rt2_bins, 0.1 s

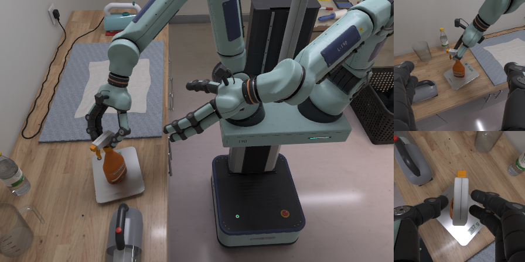R 318 -656 230, 44 -32 -84, -56 -83 2, 38, tips 0 -31 176, 15 29 178, -15 29 178. L 380 -406 404, -26 -85 -47, -96 29 0, 152, tips 0 92 177, 15 -90 178, -15 -91 178. Camera 978 -405 972, -67 4 -74, 6 100 0

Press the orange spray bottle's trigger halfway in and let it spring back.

0 122 132 138 128 128 128 170 128 125 128 128 131 128 128 131 128 128 128 128 128 128 128 0 128 128 128 128 128 128 128 128 128
